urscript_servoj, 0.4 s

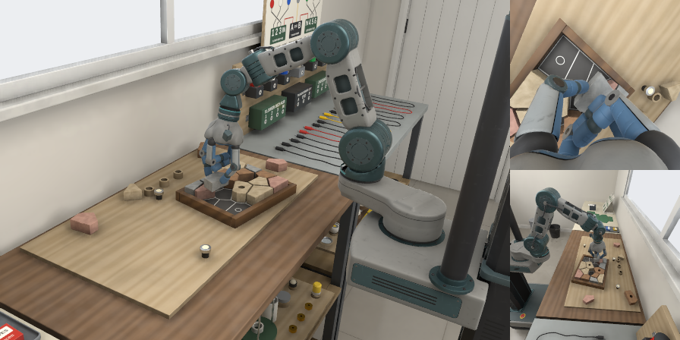R joints 19 -21 17 109 -19 48 30, 592 43 105, 6 22 -97, 98 -22 1, 37, tips 0 -27 158, -23 0 97, 0 29 158, 15 0 130. Torso joints 566. Base. Camera -81 1128 719, 41 -81 -42, -88 -48 6
servoj([0.3311, -0.3729, 0.3041, 1.8974, -0.3338, 0.8453, 0.5211])
rq_move(197)
set_thumb([0.000, -0.027, 0.158])
set_index([-0.023, 0.000, 0.097])
set_middle([0.000, 0.029, 0.158])
set_ring([0.015, 0.000, 0.130])
set_torso([0.566])
set_base([0.000, 0.000, 0.0000])

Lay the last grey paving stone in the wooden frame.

servoj([0.3405, -0.4391, 0.2581, 1.9901, -0.3411, 0.8435, 0.3626])
rq_move(220)
set_thumb([0.000, -0.016, 0.153])
set_index([-0.023, 0.000, 0.099])
set_middle([0.000, 0.012, 0.151])
set_ring([0.017, 0.000, 0.127])
set_base([0.000, 0.000, 0.0003])
